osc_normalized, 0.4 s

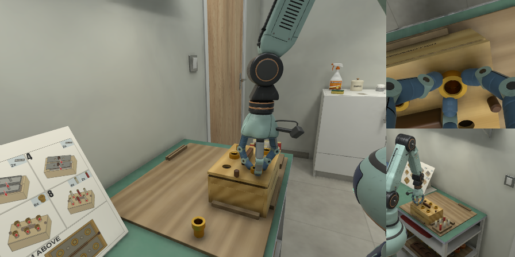R 290 229 122, 0 5 -100, 48 88 4, 24, tips 0 -18 145, 20 10 145, -17 9 145. Base. Camera 42 701 399, 68 -66 -30, -71 -71 -5

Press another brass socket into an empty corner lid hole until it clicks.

[0.002, 0.001, -0.038, 0.000, 0.000, 0.000, 0.65, 0.000, -0.163, 0.087, 0.215, 0.116, 0.142, -0.208, 0.110, 0.143, 0.000, 0.000, 0.000]
